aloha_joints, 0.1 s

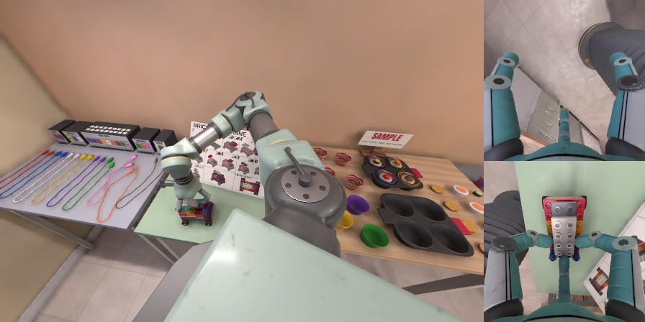R joints 83 58 -105 123 -131 90 -45, 381 -277 109, -2 0 -100, -7 -100 0, 35, tips 0 -28 133, 23 13 133, -20 11 131. L joints 126 86 -92 131 -127 151 -88, 269 408 379, 0 0 -100, 26 -97 0, 142, tips 0 82 147, 71 -41 147, -71 -41 147. Torso joints 418. Base. Head -62 45. Camera 63 -71 675, 33 -62 -71, -88 -47 0
[2.207, 1.509, -1.610, 2.280, -2.218, 2.628, -1.537, 1.00, 0.000, 0.082, 0.147, 0.071, -0.041, 0.147, -0.071, -0.041, 0.147, 1.442, 1.015, -1.827, 2.151, -2.280, 1.566, -0.785, 0.25, 0.000, -0.028, 0.133, 0.023, 0.013, 0.133, -0.020, 0.011, 0.131, 0.418, 0.000, 0.000, 0.000, -1.082, 0.787]

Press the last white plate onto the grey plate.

[2.208, 1.509, -1.610, 2.280, -2.218, 2.628, -1.537, 1.00, 0.000, 0.082, 0.147, 0.071, -0.041, 0.147, -0.071, -0.041, 0.147, 1.462, 1.018, -1.821, 2.158, -2.267, 1.584, -0.793, 0.21, 0.000, -0.022, 0.133, 0.019, 0.011, 0.133, -0.017, 0.010, 0.133, 0.418, 0.000, 0.000, 0.000, -1.081, 0.787]
